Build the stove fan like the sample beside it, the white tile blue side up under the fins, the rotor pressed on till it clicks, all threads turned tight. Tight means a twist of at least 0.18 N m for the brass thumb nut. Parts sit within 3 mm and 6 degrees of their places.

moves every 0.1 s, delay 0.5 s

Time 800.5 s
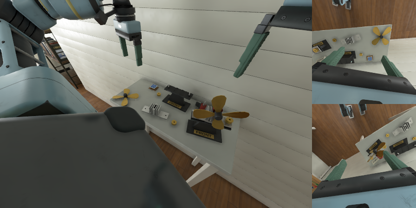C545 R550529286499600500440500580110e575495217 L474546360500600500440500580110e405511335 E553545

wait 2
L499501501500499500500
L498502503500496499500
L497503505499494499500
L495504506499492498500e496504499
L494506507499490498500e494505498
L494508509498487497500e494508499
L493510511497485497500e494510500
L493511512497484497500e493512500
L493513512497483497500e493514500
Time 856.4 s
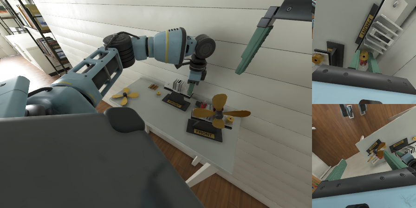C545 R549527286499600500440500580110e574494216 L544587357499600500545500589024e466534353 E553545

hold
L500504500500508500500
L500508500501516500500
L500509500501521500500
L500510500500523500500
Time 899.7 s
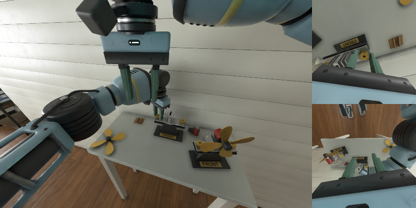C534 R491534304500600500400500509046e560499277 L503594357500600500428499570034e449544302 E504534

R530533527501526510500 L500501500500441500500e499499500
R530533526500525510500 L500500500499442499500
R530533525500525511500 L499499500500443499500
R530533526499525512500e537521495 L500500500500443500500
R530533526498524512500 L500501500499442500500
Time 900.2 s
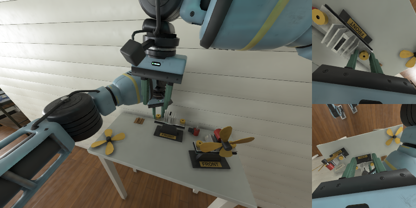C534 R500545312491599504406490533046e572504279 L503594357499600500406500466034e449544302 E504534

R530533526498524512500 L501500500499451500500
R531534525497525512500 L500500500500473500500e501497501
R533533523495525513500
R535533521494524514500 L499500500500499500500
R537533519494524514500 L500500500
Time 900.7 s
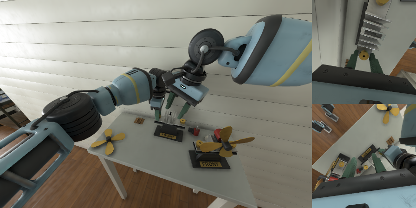C534 R517563326474596511436474572046e593516278 L503594357500600500484500401034e448544302 E504534

R538533517494523514500
R539532514493523515500e525524482
R540532512491522515500e522523482
R539531512491521515500e518523484
R537531511491520514500
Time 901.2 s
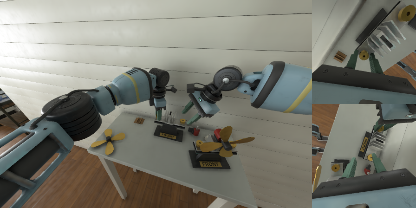C534 R532579337460590518477471593046e609530274 L503594357500600500519500402034e449543302 E504534

R532524510492517513500
R525520507494511510500
R517514505496507506500
R508507502
hold
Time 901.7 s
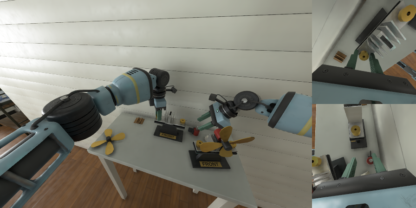C534 R555598344445579526528488595046e622543264 L503594357500600500519500402034e449543302 E504534

hold
hold
hold
hold
hold
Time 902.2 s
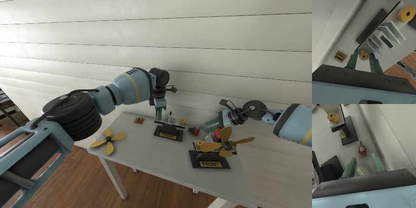C534 R565606347439574529543500590046e625551261 L503593357500600500519500402034e449543302 E504534

L500500500500503500480
L500500500500509500500
L500500500500528500500
L500500500500546500500
L500500500501555500500
L500500500501557500500e499498500
L500500500501558500500
L500500500501558500500
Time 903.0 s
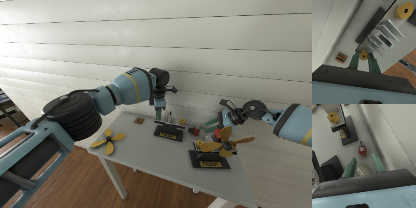C534 R565605347440574529543500590046e625551261 L503593357500600500513500401026e449543302 E504534

L500500500501557500500
L500500500500557500500e500499500
L500500500500558500500
L500500500500558500500
L500500500500557500500e500499500
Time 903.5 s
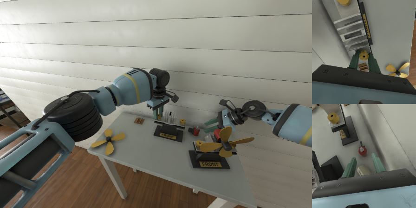C534 R565606347440574529543500590046e625551261 L503594357500600500419500441025e449544302 E504534

L500500500500557500500
L501500500501557500500
L501500500501558499500
L501500500500558500500e500498499
L501500500501557500500
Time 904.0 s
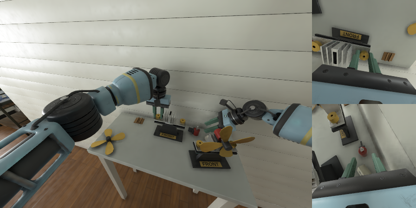C534 R565605347440574529543500590046e625551261 L503593357499600500405499532025e449544302 E504534

L501500500501557500500
L501501500501558500500
L501501500501558500500e499498500
L501501500501554499500
L501501500500534499500
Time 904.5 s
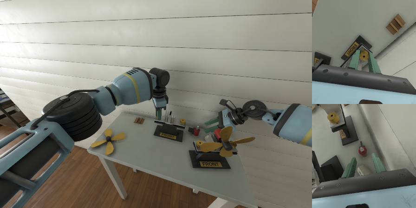C534 R565605347440574529543500590046e625551261 L503593357500600500492500600025e449543302 E504534

hold
L501500500500502499500
hold
hold
R493509502 L501505500500507499500
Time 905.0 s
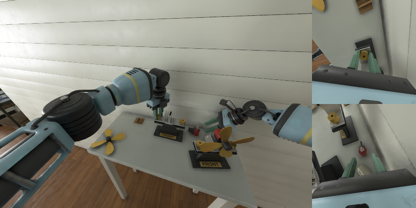C534 R565606347440574529543500590046e625551261 L503594357500600500579500561025e449543302 E504534

R485518503 L501508500500516499500
R481524506 L501509500500522500500
R482523508 L500510500500523500500
R486518507 L500510500500518500500
R492512505 L500510500500511500500
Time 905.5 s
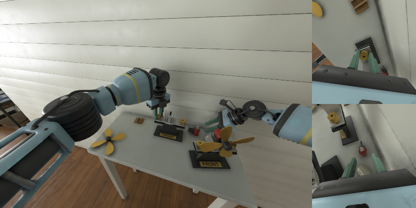C534 R565606347440574529543500590046e625551261 L503594357500600500583500556025e449543302 E504534

R496506503 L500510500500505500500
hold
hold
hold
hold
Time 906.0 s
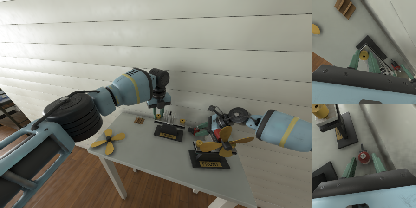C534 R556616350440574529543500590046e620556266 L503594357500600501597500525025e449544302 E504534

hold
R501501502
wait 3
L500510500499518500500
L500510500499533500500e498502499
L500510500499528500500
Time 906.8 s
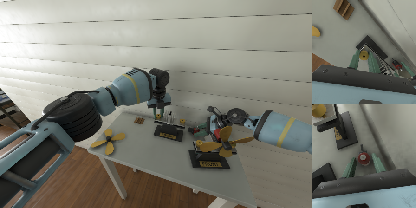C534 R556617351440574529543500590046e619557267 L503594357500600501597500523025e449544302 E504534

L500510500499515500500
hold
hold
hold
L500505500499500500510
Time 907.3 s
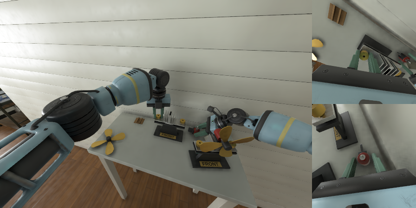C534 R556617351440574529543500590046e619557267 L503594357500600501600500494025e449544302 E504534

L500501500499499500509
R500500501 L500500500500492500500
L500498500500481500500
L500499499500465500500
L500501500499451500500
L499501501499444500500e501498500
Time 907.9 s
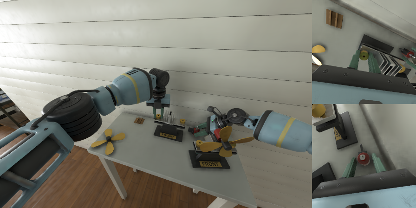C534 R556617351440574529543500590046e619557267 L503594357500600501599500486025e449543302 E504534

L500500500500444500500
L500499500500461500500
L500500499500484500500
L500500500500497500500
hold
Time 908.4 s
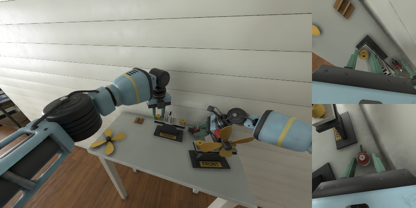C534 R556617351440574529543500590046e619557267 L503594357500600500594500534034e449544302 E504534

L500500500500500500480
hold
hold
hold
L500501500500501500500
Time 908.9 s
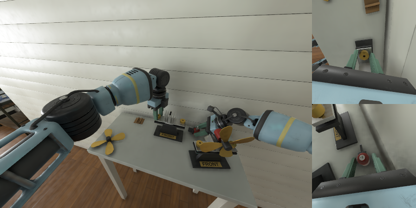C534 R556617351440574529543500590046e619557267 L503594357500600500562500579034e448543302 E504534

L500504500500506500500
L500508500500513500500
L500510500500520500500
L500510500500523500500
L500511500500519500500
L500511500500512500500
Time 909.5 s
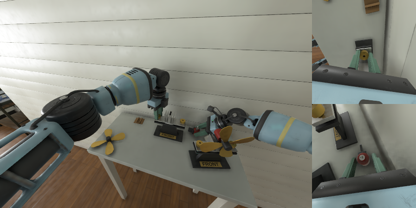C534 R556617351440574529543500590046e619557267 L503594357500600500562500579024e448543302 E504534

L500511500500506500500
hold
hold
L500510500499514500500
L500510500500526500500
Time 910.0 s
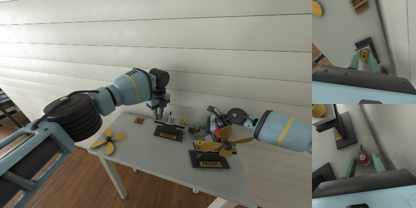C534 R556617351440574529543500590046e619557267 L503594357500600500583499556024e449544302 E504534

L500510500500523500500e499502501
L500510500499513500500
L500510500499506500500
hold
hold
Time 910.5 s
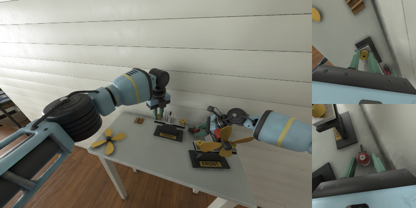C534 R556617351440574529543500590046e619557267 L503594357500600501589499546024e449544302 E504534

L500510500500508500500
L500510500500515500500
L500510500500515500500
L500510500499511500500
hold
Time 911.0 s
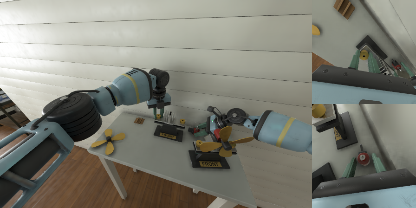C534 R556617351440574529543500590046e619557267 L503594357500600500597500525024e449544302 E504534

hold
hold
L500510500500504500500
L500510500500506500500
L500510500499507500500
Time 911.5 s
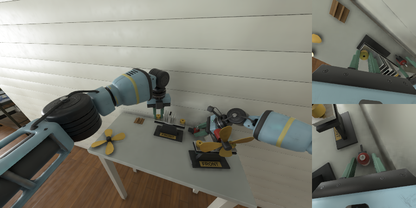C534 R556617351440574529543500590046e619557267 L503594357500600501600500507024e448544302 E504534

L500510500499507500500
hold
L500510500500503500500
hold
hold
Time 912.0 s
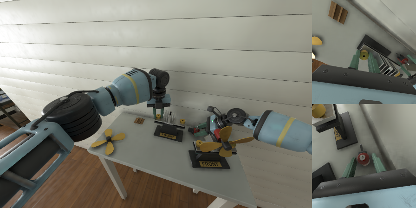C534 R556617351440574529543500590046e619557267 L503594357500600501600500503024e448544302 E504534

R500501501500500500474 L500505500499502500510
L500501500
L501498501
R500498500501499499500 L501495500
R500488500505497496500 L500486500
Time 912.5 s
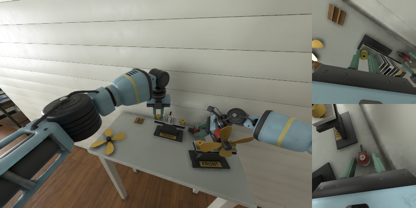C534 R556617351440574529543500590046e619557267 L503594357500600501600500497024e448544302 E504534

R500478501510494492500 L498475500500499500500
R498471501517489485500 L493468498500493500500
R496468502523485478500e503468498 L485469495500485500500e480482500
R494467502524482474500 L470489492500477500500e460491503
R493467502522482473500 L458512490500470500500
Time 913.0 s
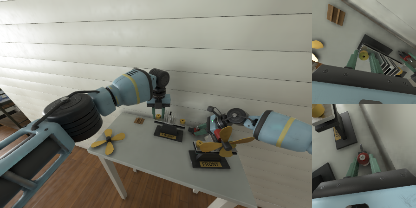C534 R556617351440575529543500590031e619557267 L503594357500600500600500496034e449544302 E504534

R492468502520482471500 L453524489499467500500
R493468502518481470500 L453524488499467500500
R493468502516481469500 L453523488499467500500
R492468501515482468500 L453524488499467500500
R488469501513482467500e477468509 L453524489500467500500e454511486
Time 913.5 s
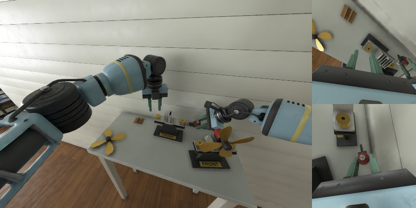C534 R554602352456579542515460590030e620543266 L496581355500600501599500516034e440537303 E504534

R484471501510483467500e471466511 L453524488500467500500e456509484
R480474500508483466500e465468513 L454524488499467500500e459510482
R477478500506483464500e459471514 L454524488499467500500e462511480
R472484500504484464500e451474515 L456522489500469500500e466510480
R468488499502487466500e446477514 L460520490500472500500e470508480
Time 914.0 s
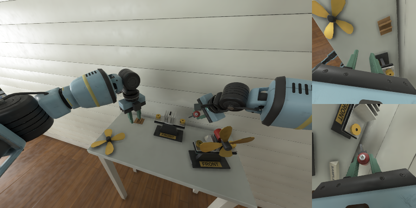C534 R550585353483579558456441568030e614528269 L471594349500600500572500570034e411545300 E504534

R461494498501491477500e448486513 L468516492499479500500
R458497498501496489500 L477512495500486500500
R464500499 L488506497500493500500
R473500499500500499500
R486501499
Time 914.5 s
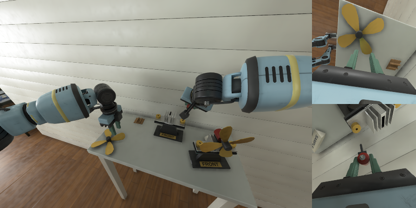C534 R540573353509573568413473541030e595512276 L449605344500600500525500597034e389550290 E504534

hold
R500500500500499501500
hold
hold
hold
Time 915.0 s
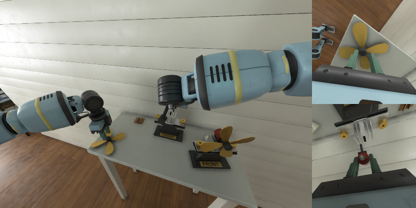C534 R520571352522567571405499531030e573508281 L436611340500600500496500600034e382552285 E504534

hold
hold
hold
R500499499
hold
hold
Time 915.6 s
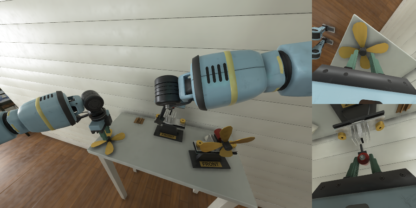C534 R519571352521567571405499530030e572508281 L436611340500600500496500600034e382552285 E504534

hold
L500500500500500500508
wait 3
R499502500 L501503499
R496506500500499501500 L502507498
R495508500 L502511498
R498507499 L501512499
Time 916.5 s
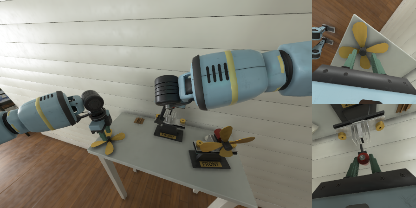C534 R519571352521567571405499530030e572508281 L436611340500600500496500600042e382552285 E504534

R500507500 L500511500
R500511500 L499508500
R500514500 L500505500
R500513500
R500510500
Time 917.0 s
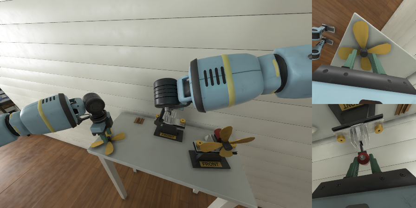C534 R518573352520568571404498529030e572509282 L436614340500600500496500600042e382553285 E504534

R500508500
R500505500
hold
hold
R500501500499500500515 L500500500500500500470
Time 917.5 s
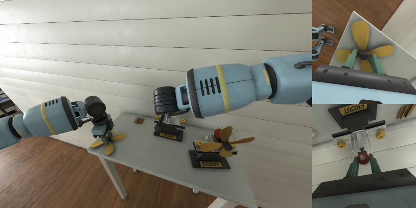C534 R517579352520568571404498529030e571512283 L437618340500600500496500600042e382555285 E504534

hold
hold
hold
R499495496 L501493500502500500500
R497488488 L502482501505501499500
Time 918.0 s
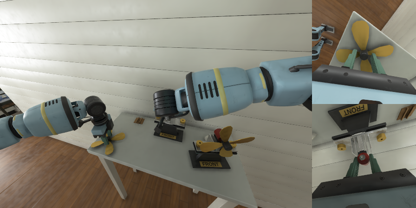C534 R517581352520568571404498529030e571513284 L437618340500600500496500600041e382555285 E504534

R496484484495500502500 L513475501511503497500
R497485485485500505500 L530476500519505495500e491492493
R499487492478500506500 L543479500525506494500e495495496
R502492502475500507500 L548481500527506494500
R503496509475500508500 L548483499527505494500
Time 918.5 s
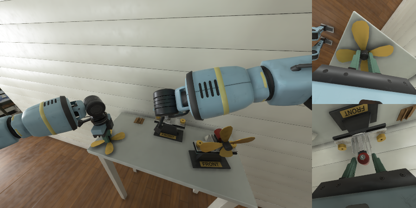C534 R517580351520568570404498529045e571513284 L437616340500600502496498600023e382555284 E504534

R504497510475500508500 L548483498527505494500
R503496509476500507500 L548481498528506495500
R503495509477500506500 L547480498528505496500
R502496508481500506500 L548480498528504497500e527513518
R502496507485500505500 L548479497528504497500e533513519
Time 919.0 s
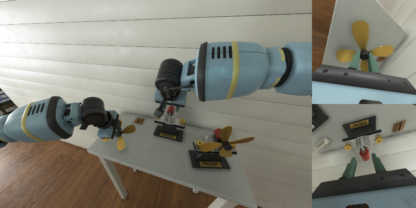C534 R517573347513589545405499530045e575511283 L456604340512591540503459591023e379552283 E504534

R503497505491500503500 L548478497529503497500e538515519
L547478496529503497500e542517518
L545478495528502498500e544516516
L542479495526501498500e544514513
R500499500500500500500 L536482495522501498500e539510509
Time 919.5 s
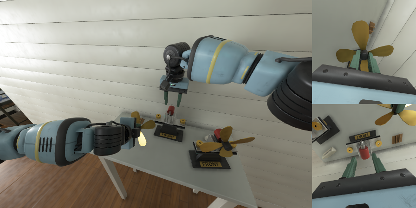C534 R519571352501600506405499531045e566521288 L482594338524558578505419559023e389558289 E504534

R500501500 L529487496516501499500e531506506
L518491497510500499500
L508496499
hold
L499500500
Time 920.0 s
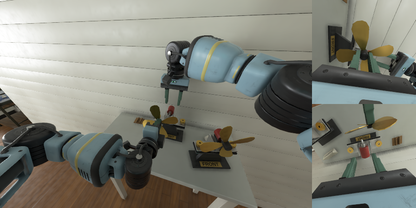C534 R519570353499600500405499531045e561523289 L505583335529513595502401513023e412566298 E504534

hold
hold
hold
hold
R499508501500500499500
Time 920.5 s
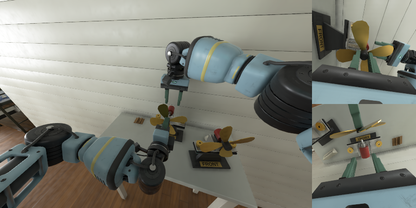C534 R519571353499600500405499531045e561523289 L512580334530501595500400501023e421568300 E504534

R497517502
R497522501
R499521500
R501517500
R501511500
R500505500
hold
